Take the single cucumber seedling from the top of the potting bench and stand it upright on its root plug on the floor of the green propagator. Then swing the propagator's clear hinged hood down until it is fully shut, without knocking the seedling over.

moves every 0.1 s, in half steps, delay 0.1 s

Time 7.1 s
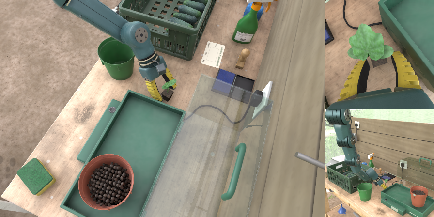C562 R507675358542583463434500425054e428578387

hold
hold
hold
hold
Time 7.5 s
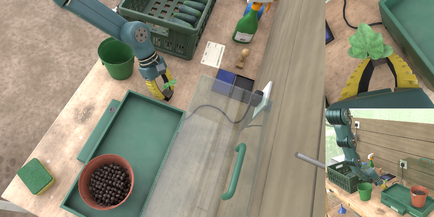C562 R507675358542583463434500425031e428578387

hold
hold
R500486497
R499470496
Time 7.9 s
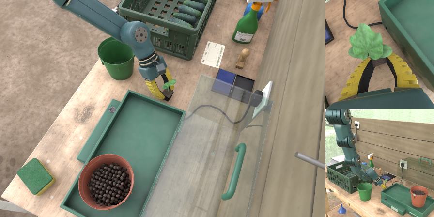C562 R507675358542583463434500425030e428578387

R496450493500506500500
R493434487500514500500
R487422473500526500500
R479418459500538500500
